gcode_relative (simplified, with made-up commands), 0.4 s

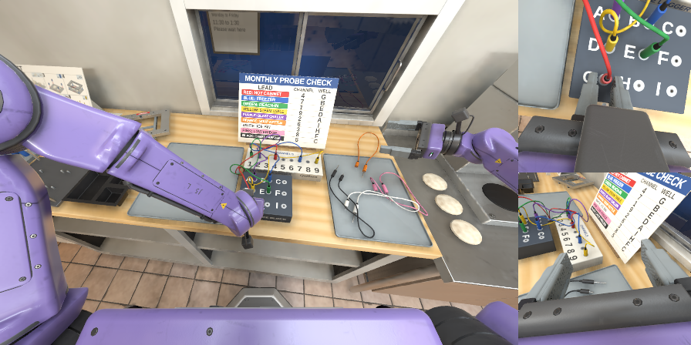R 566 -413 224, 52 81 -28, 85 -46 25, 94. L 409 29 83, 57 -6 -82, -11 -99 0, 21. Base. Head 0 52. Camera 126 0 595, 62 0 -78, 0 -100 0

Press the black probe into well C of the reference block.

T1 G91 G1 X-0.9 Y2.8 Z1.4 A-10.5 B-6.9 C4.5 S46.3
T2 G91 G1 X-12.6 Y1.2 Z17.7
